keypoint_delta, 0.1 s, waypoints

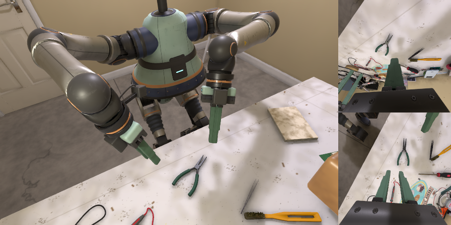R -93 396 271, 27 96 7, 75 -16 -64, 24. L 70 414 329, -15 84 -51, 99 12 -9, 0. Camera 530, -8 68 73, 99 12 0

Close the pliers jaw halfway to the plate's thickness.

done
